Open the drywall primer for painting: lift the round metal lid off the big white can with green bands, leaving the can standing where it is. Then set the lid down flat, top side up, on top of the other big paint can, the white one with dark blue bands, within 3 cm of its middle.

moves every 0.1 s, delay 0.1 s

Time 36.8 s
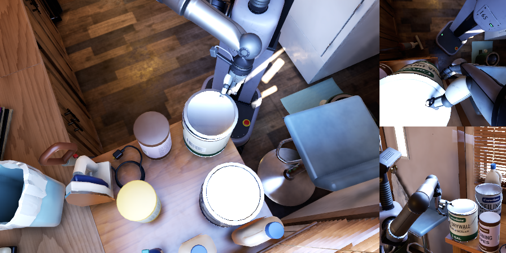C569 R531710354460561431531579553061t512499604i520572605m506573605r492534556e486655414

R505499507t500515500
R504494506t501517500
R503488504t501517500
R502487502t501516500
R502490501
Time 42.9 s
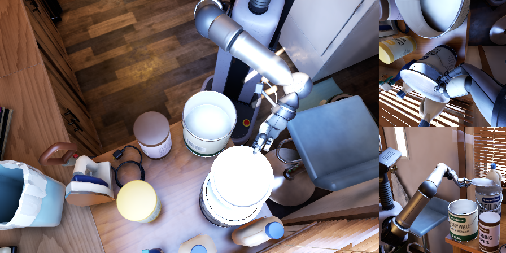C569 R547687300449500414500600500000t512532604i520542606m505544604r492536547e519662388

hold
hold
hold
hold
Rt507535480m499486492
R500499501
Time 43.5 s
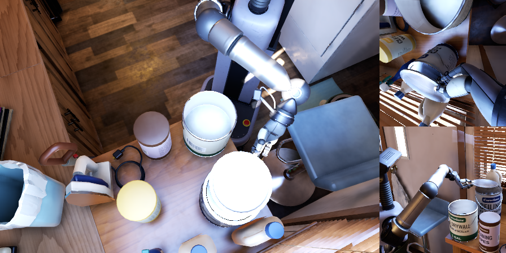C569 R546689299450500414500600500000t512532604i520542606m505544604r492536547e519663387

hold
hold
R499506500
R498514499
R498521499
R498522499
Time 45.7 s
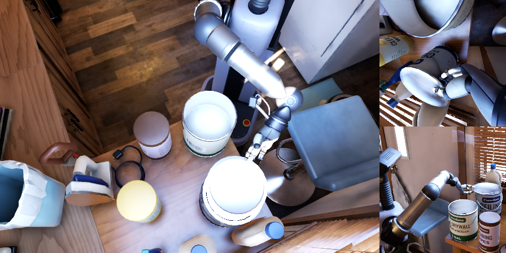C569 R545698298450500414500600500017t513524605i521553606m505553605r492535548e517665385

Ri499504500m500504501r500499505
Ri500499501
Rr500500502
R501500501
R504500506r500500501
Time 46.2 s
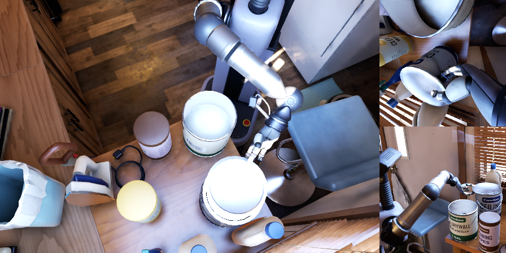C569 R545698298450500414500600500029t513519604i520560606m505560606r492534555e517665385

R508499513
R513498522t500500501
R517497530501500499500
R520492536504500497500
R521485538508500495500
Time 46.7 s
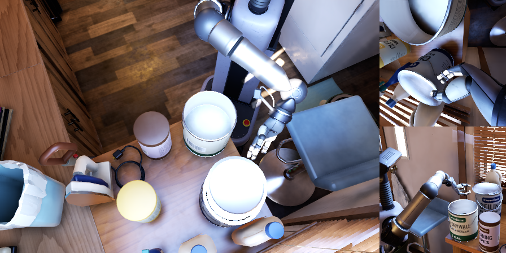C569 R550698306450501414500600501029t513519605i520560606m505560606r492534555e518663387

R518475532511500494500
R513467523512500493500
R508464514511501494500
R504467507508501495500
R502477503505500497500
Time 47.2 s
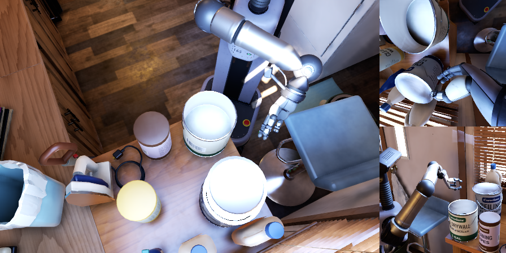C569 R556686317450519415510598516028t513519605i520560606m505560606r492534555e519659392

hold
hold
hold
R501499501
hold
hold
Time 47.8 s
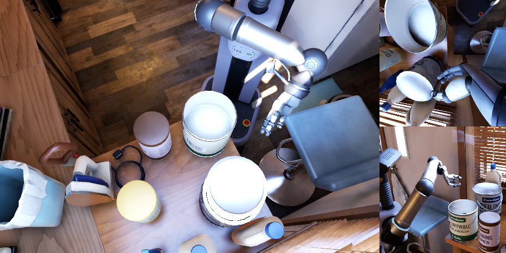C569 R556683317451521415511598518028t513519605i520560606m505560606r492534555e519658392

hold
hold
hold
hold
hold
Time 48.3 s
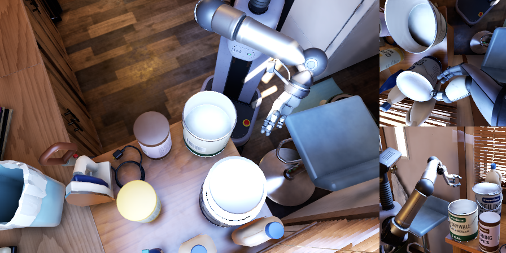C569 R556683317451521415511598518028t513519605i520560606m505560606r492534555e519658392

hold
hold
hold
hold
hold
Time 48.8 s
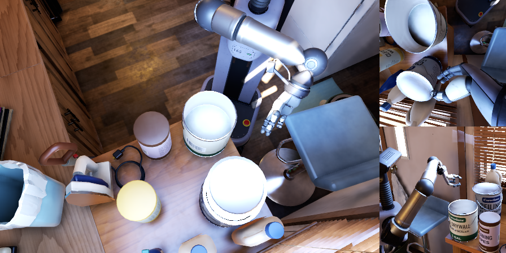C569 R556683317451521415511598518028t513519605i520560606m505560606r492534555e519658392

done
